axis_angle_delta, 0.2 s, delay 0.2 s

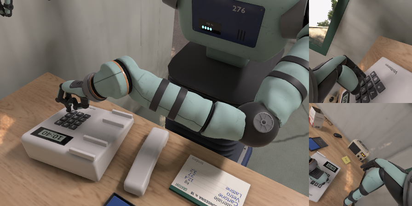R 497 -301 314, 0 0 -100, 100 0 0, 81, tips 13 -10 103, 18 89 104, 3 90 105. L 511 -242 63, 23 -28 -93, -13 94 -32, 0, tips 18 -37 68, 14 -40 105, 5 -37 63. Camera 797 179 513, -64 -38 -67, -53 85 3

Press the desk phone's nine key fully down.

right position: 0.0 0.0 0.0; rotation: -0.56 -0.83 0.02 0.1
left position: 0.1 0.1 -0.4; rotation: -0.35 -0.29 0.89 0.1; thumb: 0.0 0.0 0.0; index: 0.0 0.0 0.0; middle: 0.0 0.0 0.0
